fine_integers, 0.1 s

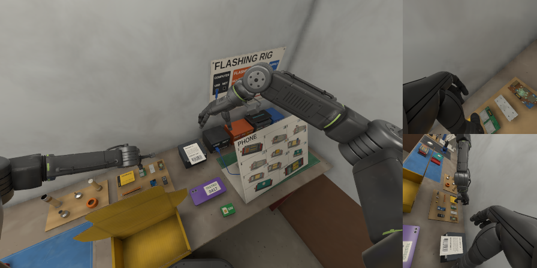R 508 -57 1096, 0 0 -100, 17 99 0, 81, tips 13 -10 103, 18 89 104, 3 90 105, -11 90 102, -24 88 86. L 532 276 847, 0 0 -100, -91 -42 0, 23, tips 13 -14 91, 14 -64 91, 5 -37 62, -8 -34 56, -18 -33 50. Base. Camera 135 -1 1453, 69 -1 -72, -2 -100 0
50839,-5671,109555,2672,31283,-16,8060,1255,-1042,10327,1771,8905,10425,333,8966,10526,-1052,8997,10216,-2364,8789,8573,53248,27630,84702,-26451,16926,93,2327,1341,-1448,9069,1355,-6380,9126,519,-3689,6235,-834,-3404,5558,-1760,-3282,5045,0,0,0

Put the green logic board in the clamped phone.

50815,-5665,109553,2670,31284,-9,8060,1252,-1034,10330,1776,8898,10428,330,8961,10529,-1056,8989,10218,-2366,8784,8576,53250,27565,82019,-26437,16925,33,2279,1320,-1546,9050,1365,-6416,9193,576,-3690,6250,-784,-3407,5570,-1735,-3285,5054,3,9,-5
